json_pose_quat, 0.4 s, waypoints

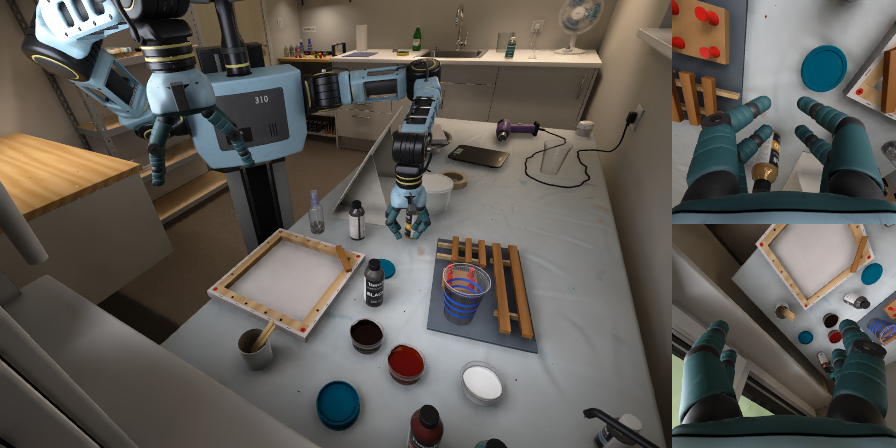R 511 -121 408, 0 0 -100, 0 100 0, 112, tips 19 -66 131, 19 66 131, -19 66 131, -19 -66 131. L 451 298 108, 2 3 -100, -45 -89 -3, 26, tips 18 21 131, 19 -21 131, -19 -21 131, -19 21 131. Base. Camera 1018 -87 602, -78 27 -57, 36 93 -6
{"right": {"position": [0.511, -0.121, 0.408], "rotation": [0.001, 0.000, -1.000, 0.000], "gripper": 0.112, "thumb": [0.019, -0.066, 0.131], "index": [0.019, 0.066, 0.131], "middle": [-0.019, 0.066, 0.131], "ring": [-0.019, -0.066, 0.131]}, "left": {"position": [0.451, 0.298, 0.108], "rotation": [0.016, -0.973, 0.230, -0.005], "gripper": 0.026, "thumb": [0.018, 0.021, 0.131], "index": [0.019, -0.021, 0.131], "middle": [-0.019, -0.021, 0.131], "ring": [-0.019, 0.021, 0.131]}, "base": [0.000, 0.000, 0.000]}

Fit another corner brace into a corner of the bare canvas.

{"left": {"position": [0.489, 0.433, 0.105], "rotation": [0.004, -0.942, 0.337, -0.008], "thumb": [0.018, 0.021, 0.130], "middle": [-0.019, -0.021, 0.130]}}
